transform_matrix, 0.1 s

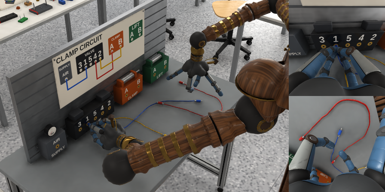R 604 -275 86, 0 0 -100, -17 99 0, 24, tips 0 -22 163, 146 0 157, 1 22 162, -145 0 159. L 808 242 67, 98 -9 -17, 6 -71 70, 0, tips 0 6 178, 10 -3 182, -2 -13 180, -14 3 181. Base. Camera -217 1160 1286, 50 -62 -61, -78 -63 0
right matrix: -0.986 -0.166 -0.001 0.604 -0.166 0.986 0.001 -0.275 0.001 0.001 -1.000 0.086; gripper: 0.024; thumb: 0.000 -0.022 0.163; index: 0.146 0.000 0.157; middle: 0.001 0.022 0.162; ring: -0.145 0.000 0.159
left matrix: 0.181 0.057 0.982 0.808 0.695 -0.714 -0.087 0.242 0.696 0.698 -0.169 0.067; gripper: 0.000; thumb: 0.000 0.006 0.178; index: 0.010 -0.003 0.182; middle: -0.002 -0.013 0.180; ring: -0.014 0.003 0.181
base: 0.000 0.000 0.000

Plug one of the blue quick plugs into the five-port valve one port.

right matrix: -0.948 -0.318 -0.002 0.600 -0.318 0.948 0.001 -0.287 0.002 0.001 -1.000 0.082; middle: 0.000 0.022 0.163; ring: -0.146 0.000 0.158
left matrix: 0.182 0.057 0.982 0.807 0.695 -0.713 -0.088 0.242 0.695 0.699 -0.170 0.066; thumb: 0.000 0.002 0.175; index: -0.004 0.000 0.175; middle: 0.000 -0.004 0.174; ring: -0.001 0.000 0.174
